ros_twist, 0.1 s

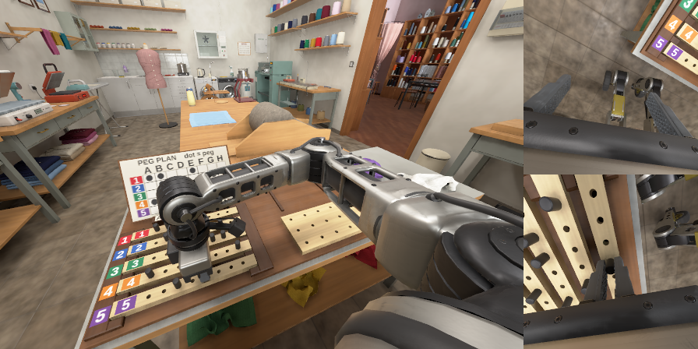R 354 -70 48, 0 0 -100, -97 26 0, 12. L 332 228 183, 0 0 -100, 0 -100 0, 110. Base. Head -36 33. Camera 111 -52 439, 68 -49 -54, -59 -81 0

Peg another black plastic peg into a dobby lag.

right_twist: {linear: {x: 0.000, y: 0.000, z: -0.024}, angular: {x: 0.00, y: 0.00, z: 0.00}}
right_gripper: {position: 0.000}
left_twist: {linear: {x: 0.000, y: 0.000, z: 0.000}, angular: {x: 0.00, y: 0.00, z: 0.00}}
left_gripper: {position: 0.110}
cmd_vel: {linear: {x: 0.000, y: 0.000}, angular: {z: 0.00}}
head: {pan: 0.00, tilt: 0.00}
